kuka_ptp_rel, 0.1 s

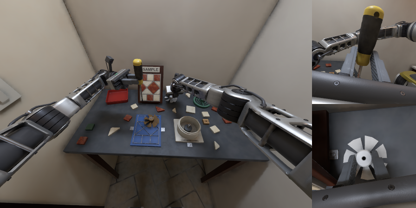R joints 71 6 -89 33 -113 48 27, 687 -110 44, 48 6 -87, 13 -99 0, 30. L joints 59 22 -49 47 -27 99 -89, 499 74 292, -39 -89 22, -92 40 0, 27. Torso joints 469. Base. Head 0 45. Camera 122 0 525, 71 0 -71, 0 -100 0

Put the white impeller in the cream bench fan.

R: PTP_REL {A1 1.66, A2 1.27, A3 0.18, A4 2.79, A5 0.10, A6 2.09, A7 1.00}
R: GRIP(0.0)
L: PTP_REL {A1 0.05, A2 -0.06, A3 -0.01, A4 -0.21, A5 0.00, A6 0.12, A7 -0.04}
L: GRIP(0.0)
